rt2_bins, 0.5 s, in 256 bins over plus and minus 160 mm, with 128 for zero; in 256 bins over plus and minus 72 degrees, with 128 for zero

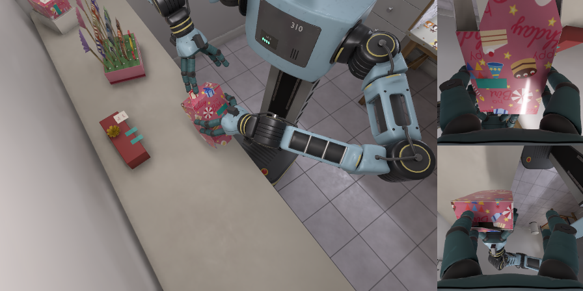R 342 -104 1128, -1 51 -86, -100 -1 0, 112, tips 19 -66 131, 19 66 131, -19 66 131, -19 -66 131. L 395 -32 1053, 0 -86 -50, 100 0 0, 112, tips 19 60 131, 19 -68 130, -19 -67 130, -19 61 131. Base. Camera 683 261 1680, -31 -30 -90, -67 75 -2

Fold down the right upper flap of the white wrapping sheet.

0 130 116 140 128 128 128 42 128 137 128 128 118 128 128 119 128 128 138 128 128 128 128 128 128 128 35 128 128 128 128 128 128 128 128 128 128 128 128 128 128 128
